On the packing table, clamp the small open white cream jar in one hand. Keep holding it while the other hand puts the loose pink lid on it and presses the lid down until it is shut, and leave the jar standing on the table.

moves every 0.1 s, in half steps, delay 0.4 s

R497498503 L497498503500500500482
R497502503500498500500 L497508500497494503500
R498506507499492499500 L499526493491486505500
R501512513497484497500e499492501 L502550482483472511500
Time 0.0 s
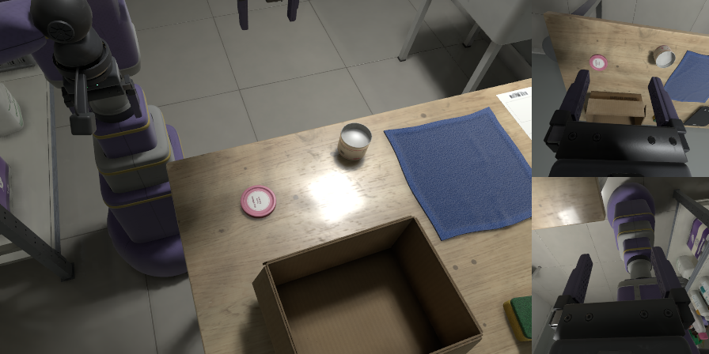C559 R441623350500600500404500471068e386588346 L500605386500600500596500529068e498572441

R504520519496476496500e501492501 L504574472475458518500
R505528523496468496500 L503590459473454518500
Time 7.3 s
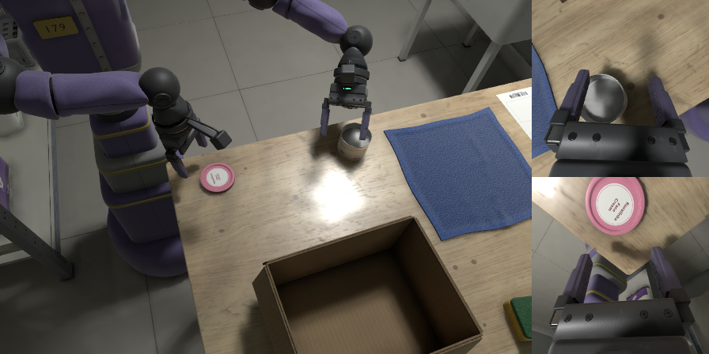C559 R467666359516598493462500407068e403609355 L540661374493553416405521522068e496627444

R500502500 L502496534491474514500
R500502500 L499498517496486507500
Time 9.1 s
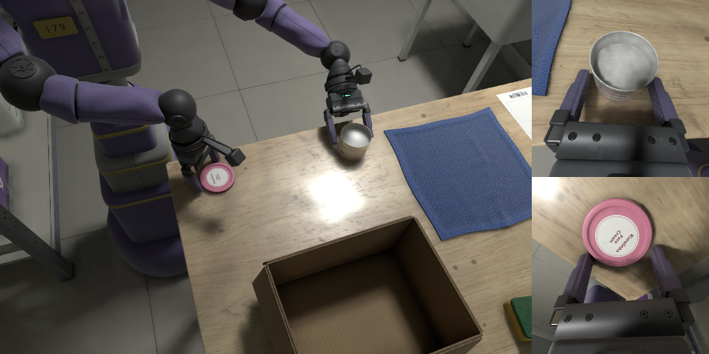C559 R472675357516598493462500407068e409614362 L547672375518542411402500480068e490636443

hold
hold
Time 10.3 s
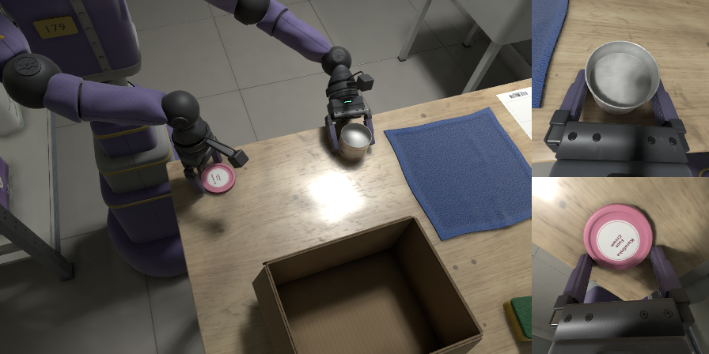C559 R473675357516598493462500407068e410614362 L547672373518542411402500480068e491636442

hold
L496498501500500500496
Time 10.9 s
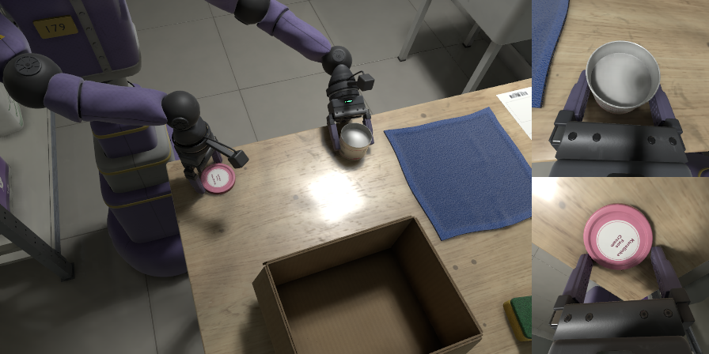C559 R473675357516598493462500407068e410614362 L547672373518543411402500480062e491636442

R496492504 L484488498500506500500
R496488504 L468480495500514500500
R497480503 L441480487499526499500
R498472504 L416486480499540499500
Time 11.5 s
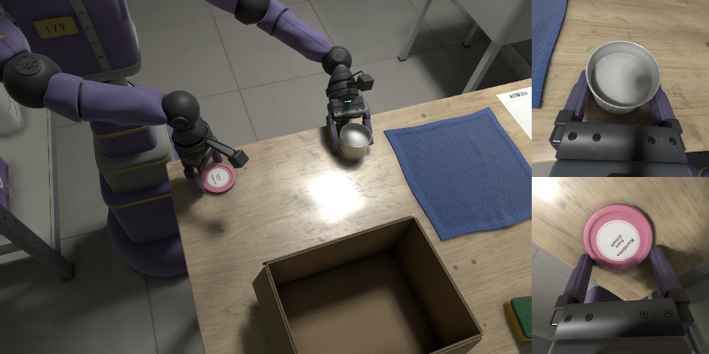C559 R473675357516598493462500407067e410614362 L546671372517543411402500481062e491635442

R500456506 L396496477500550500500
R500456506 L396496477500550500500
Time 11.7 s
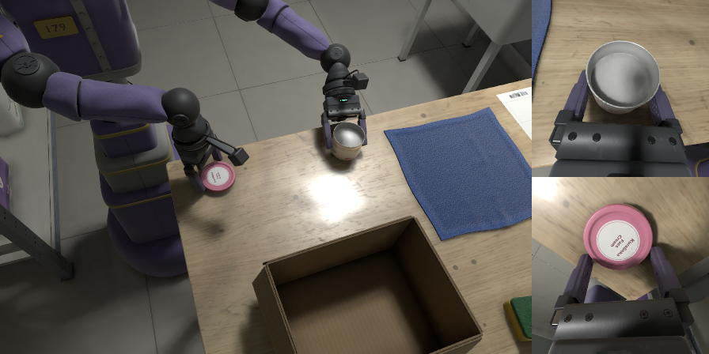C559 R473673357516598493462500407067e410613362 L541670371509543410400500490062e490635444

R500462506 L397496478499550501500e509500478
R498470504 L399496480499550501500
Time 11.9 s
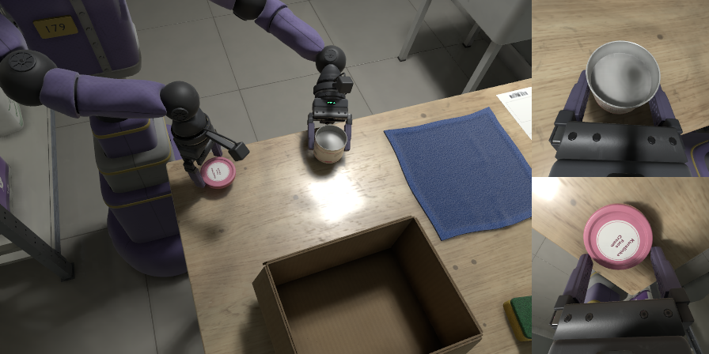C559 R473669357516598493462500407067e409611361 L530669368493542410400500508062e490635445

R497478503 L397496481500550500500
R497486503 L399496483499550499500
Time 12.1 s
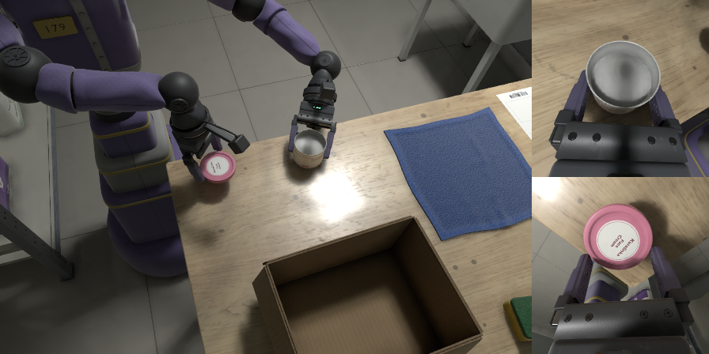C559 R473664358516598493462500407067e410608360 L519669365476543413404500526062e490636444

L404494483497550500500
L411494485500546500500
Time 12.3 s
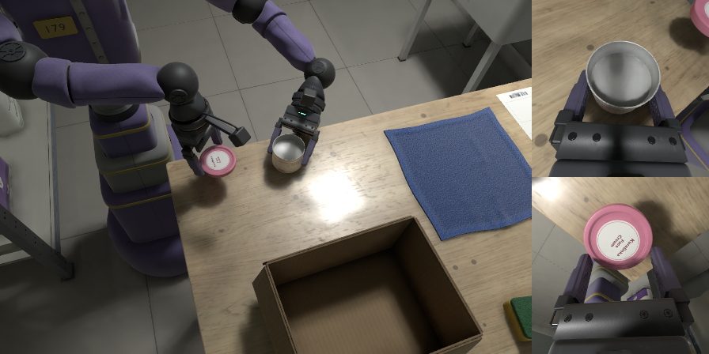C559 R474659358516598493462500407067e410606360 L506669362456542421412500548062e491636441

L432496489500534500500
L456496494500522500500
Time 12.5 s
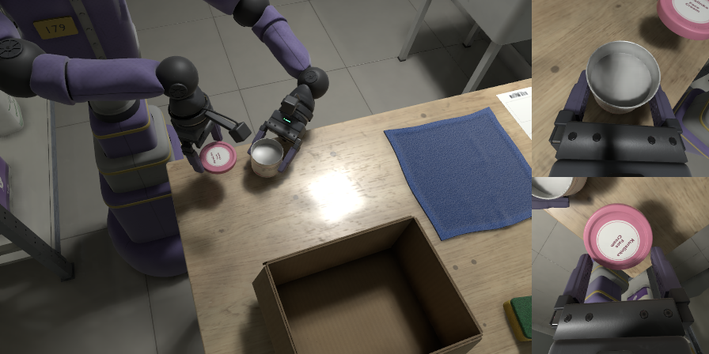C559 R474657358516598493462500408067e410605360 L495669359442543430423500564062e491637438

R496498504 L476496498
hold
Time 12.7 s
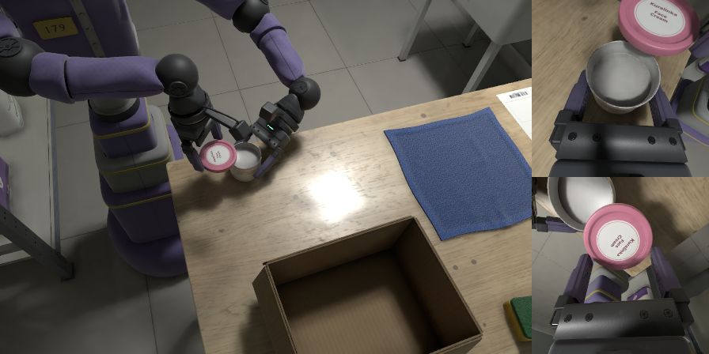C559 R474657358516598493462500407067e410605360 L484669357430542442436500577062e491638433

hold
hold
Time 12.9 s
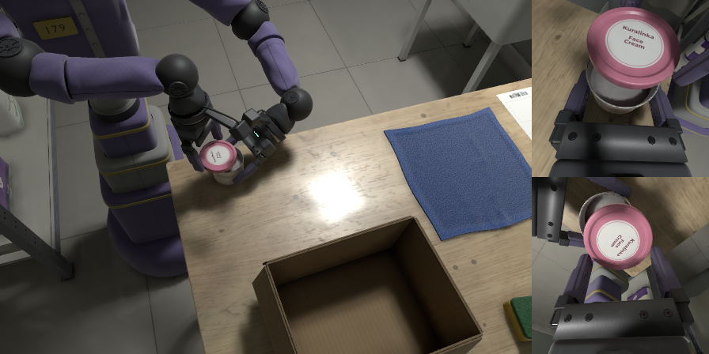C559 R474657358516598493462500407067e410605360 L478669356424542450445500584062e491639430

hold
hold
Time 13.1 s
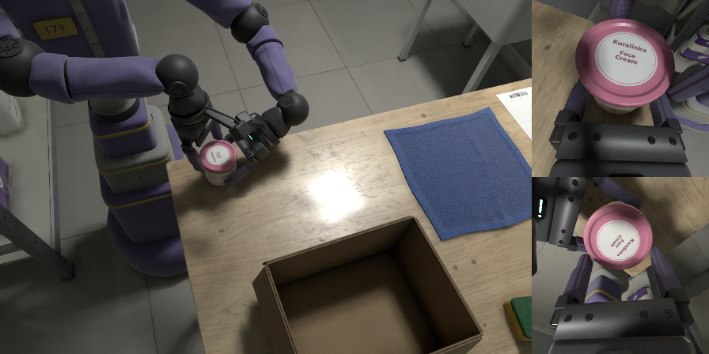C559 R474657358516598493462500407067e410605360 L477669356423543452447500585062e491639430

L499498501
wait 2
R496504501 L499504501
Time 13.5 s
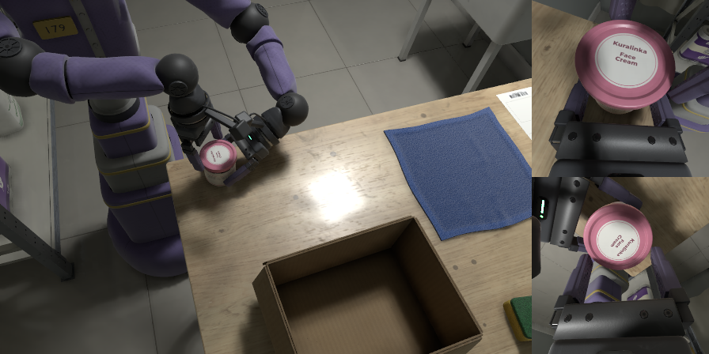C559 R474657358516598493462500407067e410605360 L477669355423542452447500585062e491639430

R496510501 L497510503
R497514503 L496512501
R497516503 L497510503
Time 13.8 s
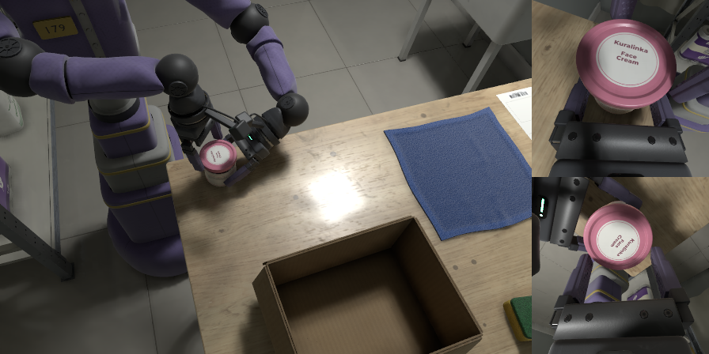C559 R474657358516598493462500407067e410605360 L477669355423542452447500585062e491639429

R496516504 L497504503
R496514504
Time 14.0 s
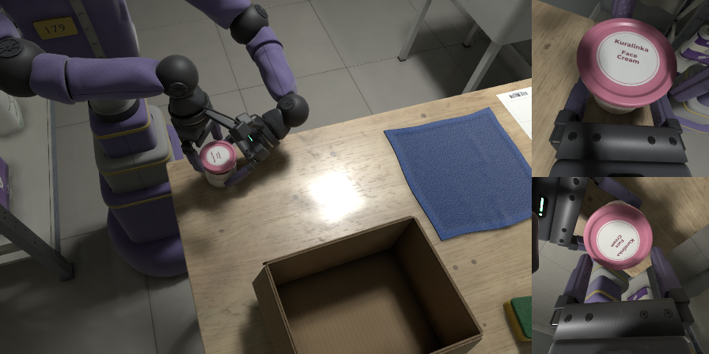C559 R474658358516598493462500407067e410605360 L477670355423542452447500585062e490639429

R496512501
R496508501
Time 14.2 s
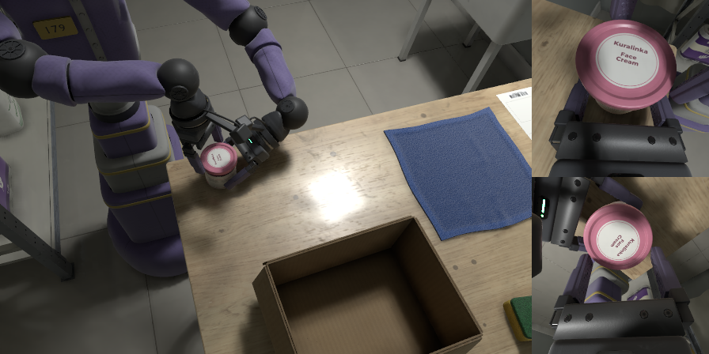C559 R474660358516598493462500407067e410606360 L477672355423542452447500585062e490640429

R496506501
R496504501
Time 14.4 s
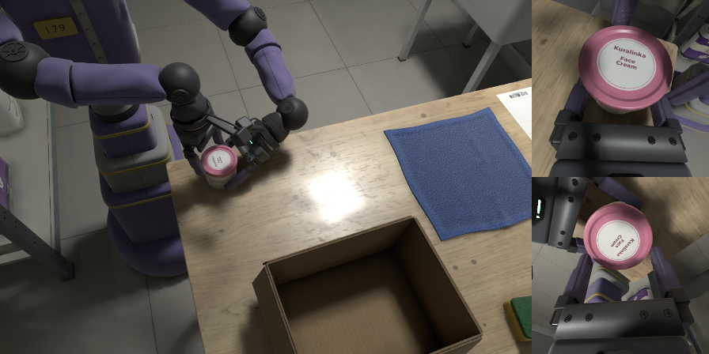C559 R474662359516598493462500407067e410607361 L477672355423542452447500585062e490640429

hold
hold
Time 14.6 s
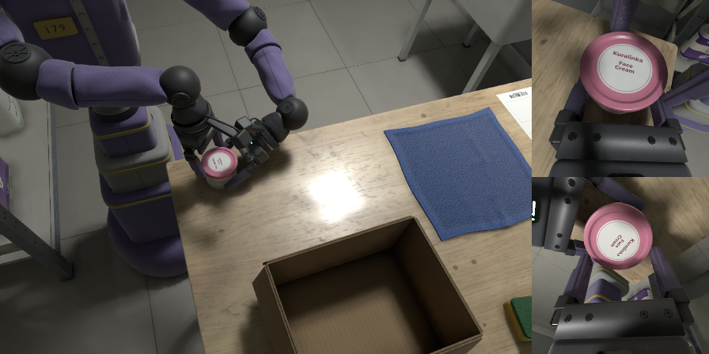C559 R474663358516598493462500407067e410608361 L477672355423542452447500585062e490640429

R496500501500500500510
hold
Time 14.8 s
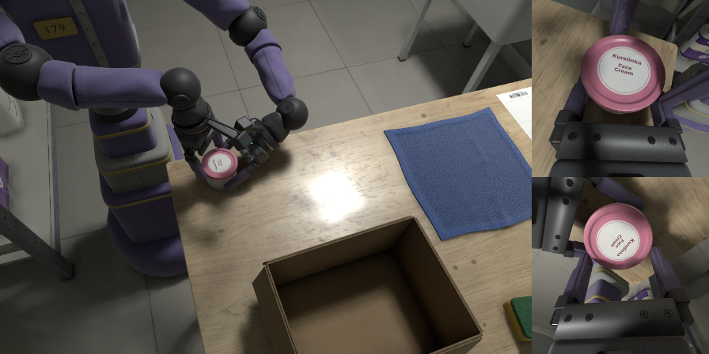C559 R474664358516598493462500407067e410608361 L477672355423542452447500585062e490640428

R494500503
R491500505
R489498505
R489496505
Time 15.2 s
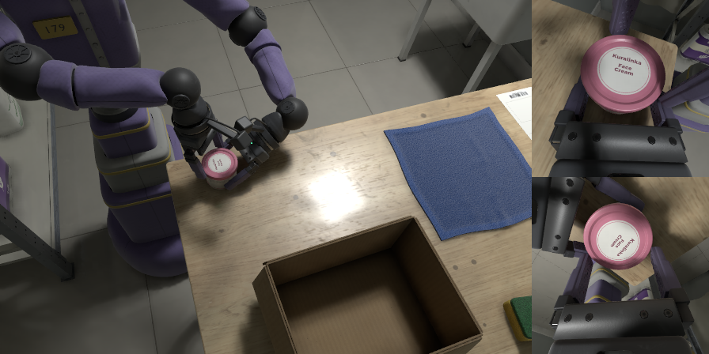C559 R474664358516598493462500407067e410608361 L477672355423542452447500585062e490640428

R490490504
R493482504
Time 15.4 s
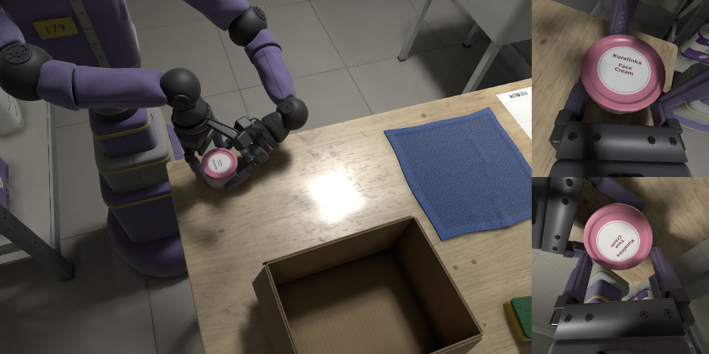C559 R474664358516598493462500407068e410608361 L477672355423542452447500585062e490640428

R494478503
R496478501
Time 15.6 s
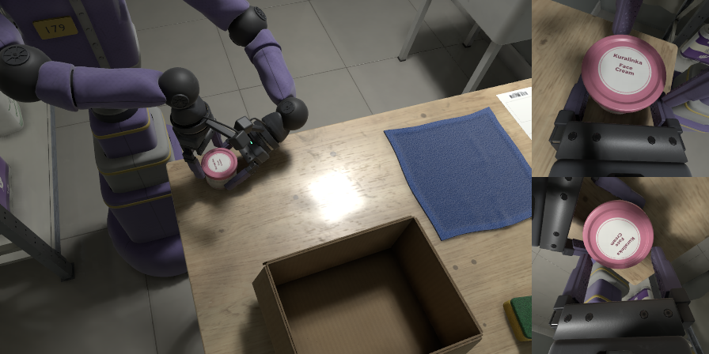C559 R473664359516598493462500407068e409608360 L477672355423542452447500585062e490640428

R497484503
R497492503
